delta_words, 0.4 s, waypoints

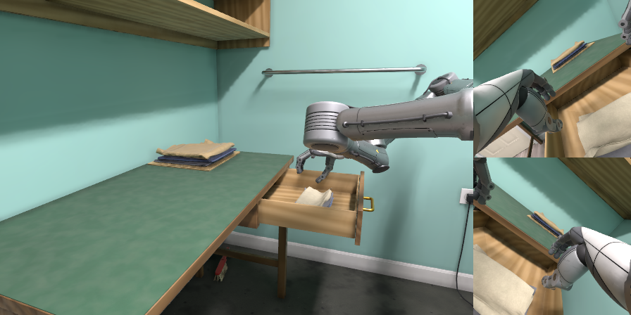R 350 334 1271, -44 88 17, -83 -47 30, 50, tips 13 18 134, 24 84 135, 6 84 135, -11 84 131. L 257 335 1066, -40 90 18, 82 44 -37, 54, tips 13 -16 134, 25 -86 135, 7 -86 135, -11 -86 132. Base. Camera 1171, 0 25 97, 100 1 0

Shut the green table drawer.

R right 64 up 28 near 42 tipaway 4 tipleft 12 close 16t502509500i500491500m500491500r500492500 L left 17 up 40 near 42 tipaway 0t500500500m500500500r500500500 B500500500
